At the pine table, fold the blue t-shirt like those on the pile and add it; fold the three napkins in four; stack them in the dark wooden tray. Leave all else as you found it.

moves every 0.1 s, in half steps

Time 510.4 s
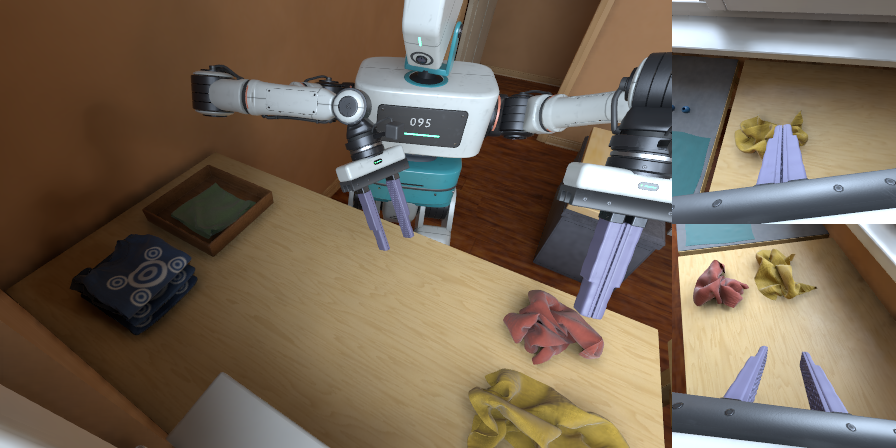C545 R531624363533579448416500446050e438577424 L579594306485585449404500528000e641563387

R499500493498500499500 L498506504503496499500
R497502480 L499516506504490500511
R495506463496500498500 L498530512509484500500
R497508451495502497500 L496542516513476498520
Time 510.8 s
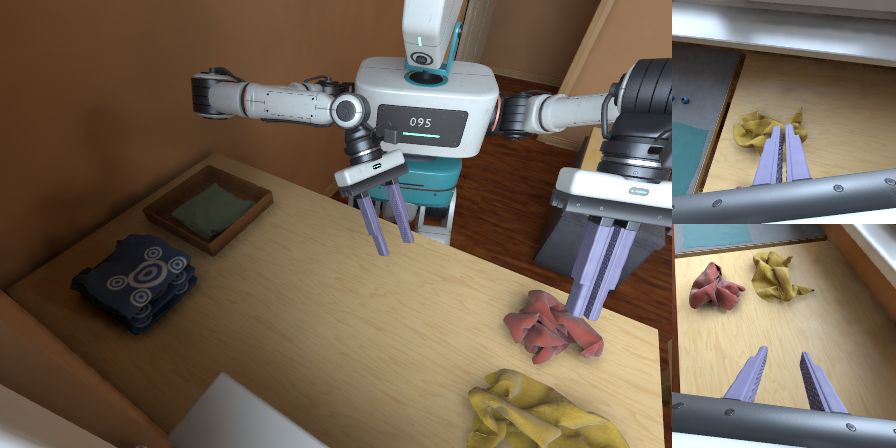C545 R530625358534578447416500446050e438578423 L578597308489587452402499521012e640563386

R496510444493502496500 L495548518515472497500
R497510442494502494500 L497548519516472500508
R501512444494502494500 L498546517516472500500
R501512446493502496500 L496546516516472500508
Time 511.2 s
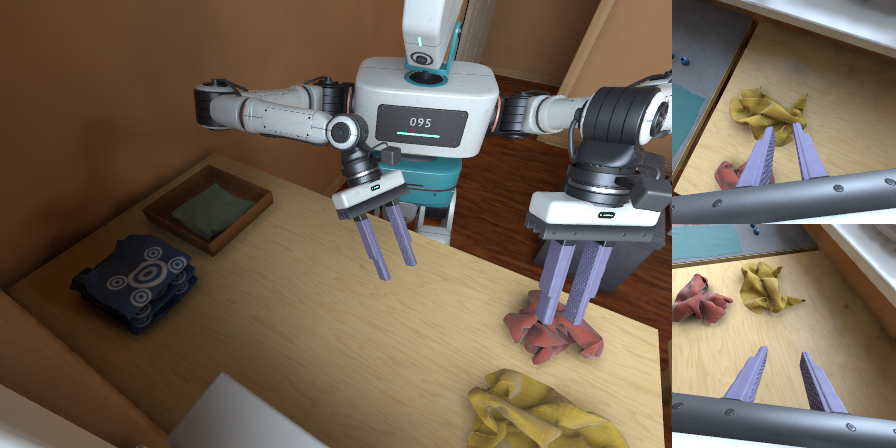C545 R530627346536574443415500447050e439582419 L577608312499592461400499499028e635564384

R501514446493502496500 L494546515514472499500
R507514445491502495500e514508482 L498546512513472500504
R510514442491502495500e518510478 L498550512512472502500
R511516440493502496500 L498552512512472504504
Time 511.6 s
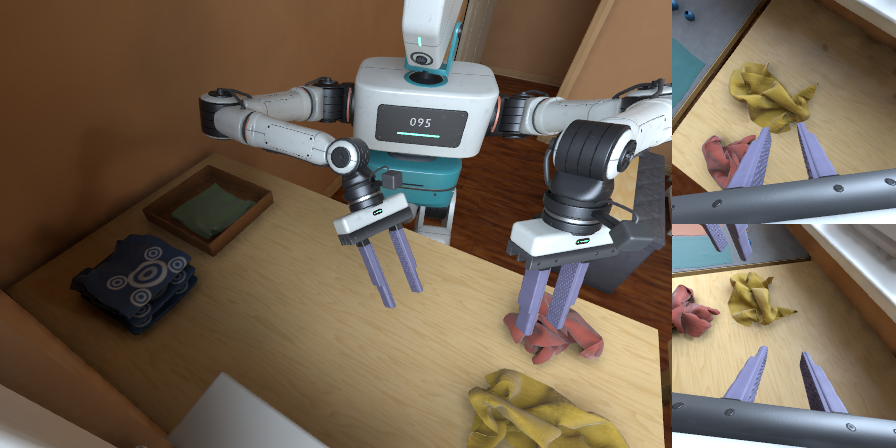C545 R532630333537570439415500448050e443585415 L577618315506596471403499477040e630567381

R513520441493502496500 L496552512512472504500
R516522440493502496500 L497550510512470504504
R520524441493502496500 L497550510510470503500
R522526442493502496500 L497548510509472505500
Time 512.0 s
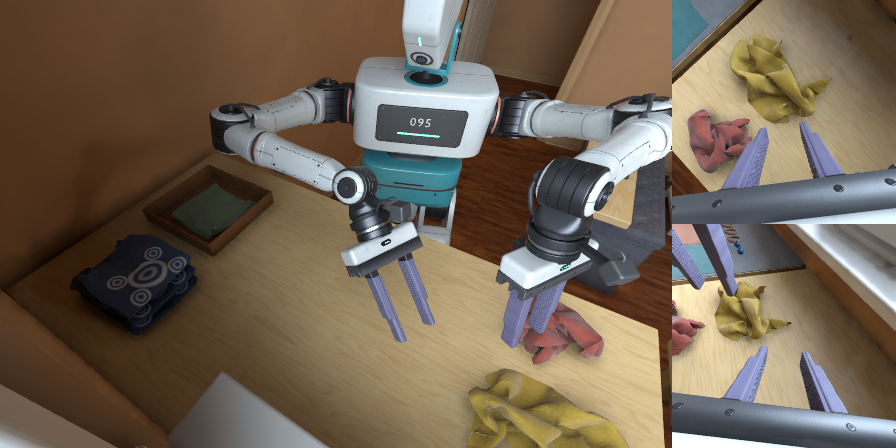C545 R535635320538566435414500449050e449590408 L576630317509598481410499455048e627571378

R522522450493502496500 L499544506509474505500
R519518460495502497500 L500536504507478504504e492510494
R515514472495502497500 L498526504505484503500
R510510481 L499516502504490502500
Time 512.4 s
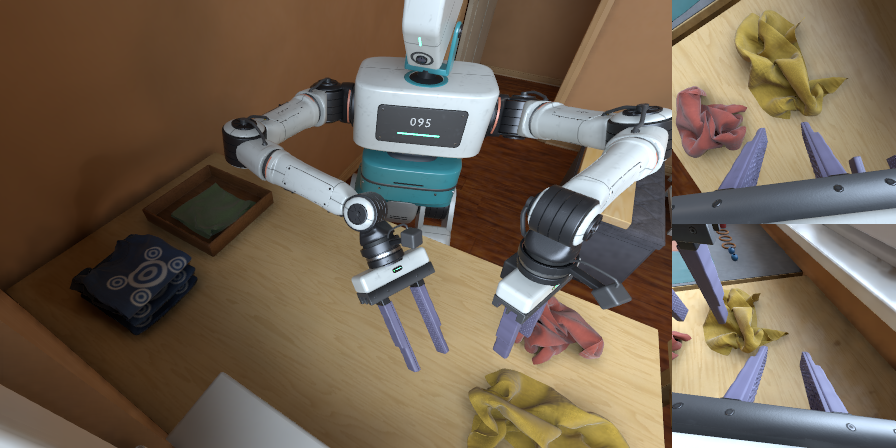C545 R540640311539562432413500450050e455594403 L576638318509599488419500441052e626574376

R507506488 L499508502502494501500
hold
L500500500
hold
hold
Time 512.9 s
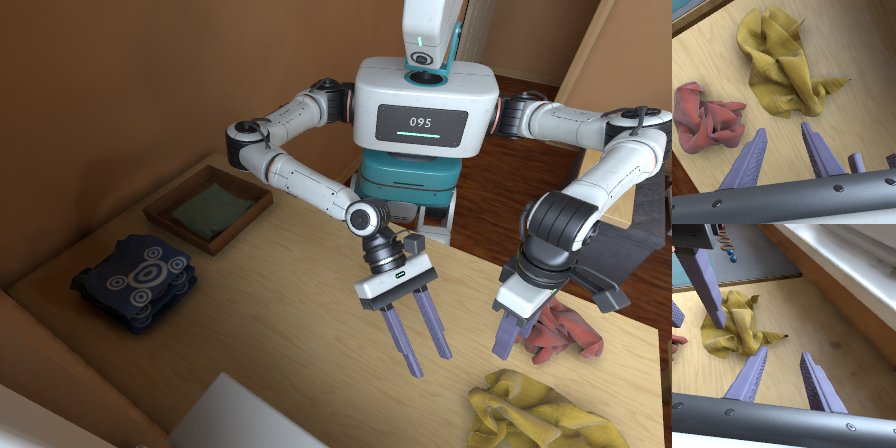C545 R541640309539562432413500450050e456595402 L576639318508599489421500439052e626575376

L500506500500496500500
L501516498500492500496
L502530496499484497500
L501542494499478497494
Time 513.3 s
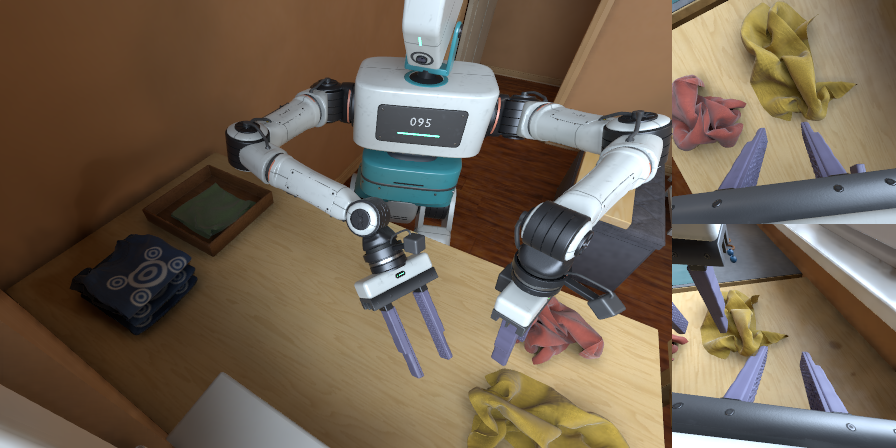C545 R541640309539562432413500450050e456595402 L576644318511599489427501432049e625576376

L502548492498474499500
L504550493496474498500
L503542495496476498500
L500534496498480499500
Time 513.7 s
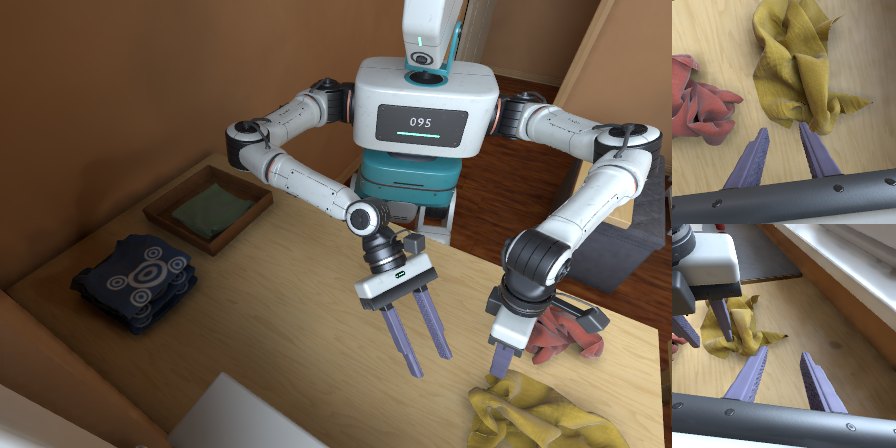C545 R541640309539562432413500450050e456595403 L576654316514599490441500419046e623580374

L500526496500486500500
L501520498500492500497
L501508498498494499500
hold
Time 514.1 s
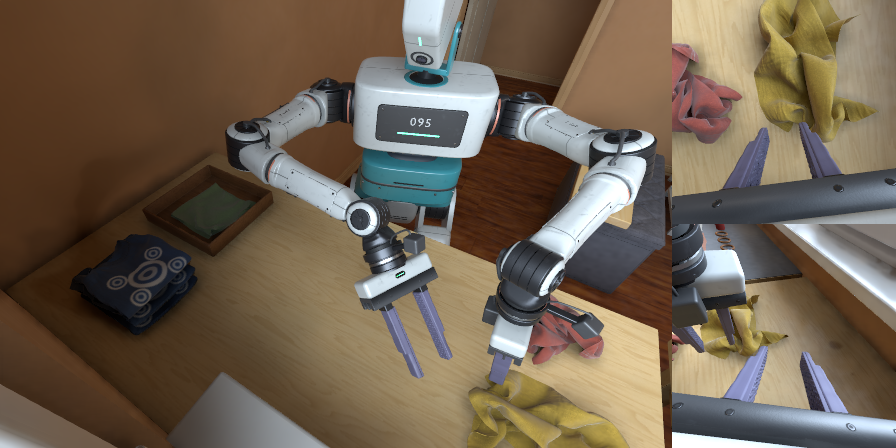C545 R541640309539562432413500450050e456595402 L576657316515598490447500415046e621582373

L500500500500500500500
hold
hold
hold
L502504501501496503500
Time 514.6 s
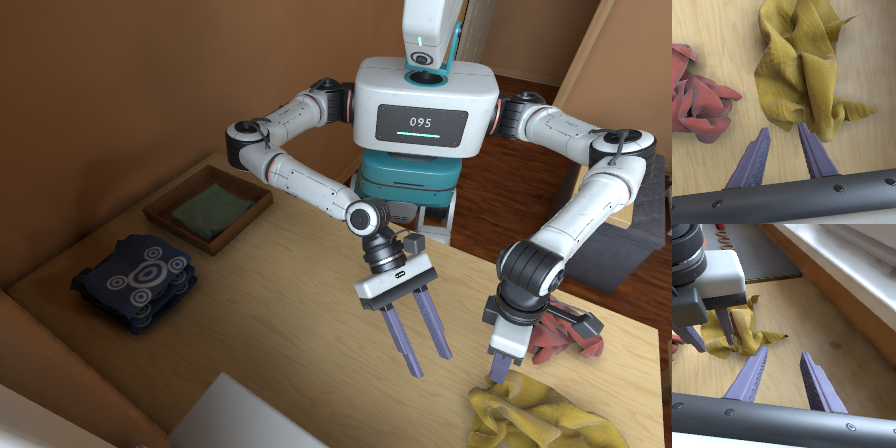C545 R541640309539562432413500450050e456595403 L576658316515598491447500415043e621583373

L505508503503490504494
L511514506505482507500
L514518508505474512488
L512522507505472512500
